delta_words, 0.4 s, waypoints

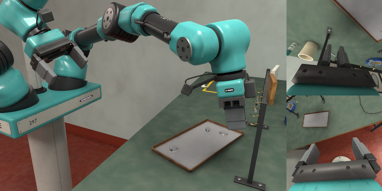R -193 143 596, 66 69 -28, -54 19 -82, 94. L 216 245 500, 21 96 -18, 41 8 91, 19. Camera 377, 0 34 94, 100 0 0

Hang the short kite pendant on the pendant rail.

R right 0 L right 4 down 3 near 2 tipright 1 close 5
